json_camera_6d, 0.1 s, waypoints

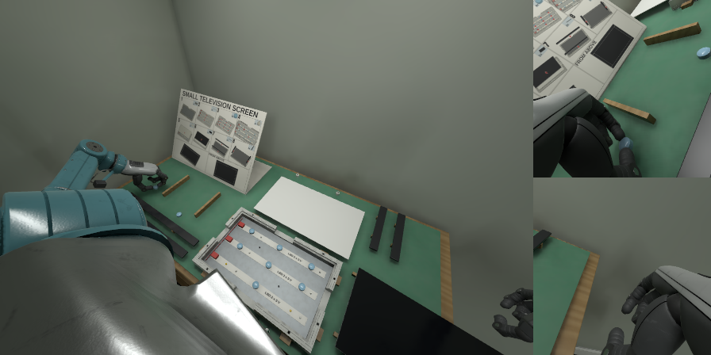R 475 278 396, -11 56 82, 79 -45 41, 13, tips 18 28 106, 17 67 107, 6 44 75. L -414 38 729, 4 70 71, -86 39 -34, 6, tips 17 -31 106, 18 -59 108, 6 -43 74. Base. Head 45 43. Camera 554, 0 -73 -69
{"right": {"position": [0.475, 0.278, 0.396], "rotation": [-0.603, -0.697, 0.388, 0.790, -0.454, 0.412], "gripper": 0.013, "thumb": [0.018, 0.028, 0.106], "index": [0.017, 0.067, 0.107], "middle": [0.006, 0.044, 0.075]}, "left": {"position": [-0.414, 0.038, 0.729], "rotation": [0.517, 0.593, -0.617, -0.855, 0.393, -0.338], "gripper": 0.006, "thumb": [0.017, -0.031, 0.106], "index": [0.018, -0.059, 0.108], "middle": [0.006, -0.043, 0.074]}, "base": [0.000, 0.000, 0.000], "head": [0.783, 0.755]}

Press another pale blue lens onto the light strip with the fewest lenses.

{"right": {"position": [0.475, 0.278, 0.396], "rotation": [-0.608, -0.694, 0.386, 0.786, -0.456, 0.418], "gripper": 0.013, "thumb": [0.018, 0.027, 0.107], "index": [0.017, 0.067, 0.107], "middle": [0.006, 0.044, 0.075]}, "left": {"position": [-0.360, 0.032, 0.691], "rotation": [0.324, 0.656, -0.682, -0.945, 0.260, -0.199], "gripper": 0.000, "thumb": [0.018, -0.036, 0.104], "index": [0.019, -0.055, 0.105], "middle": [0.006, -0.043, 0.070]}, "base": [0.000, 0.000, 0.000], "head": [0.773, 0.756]}
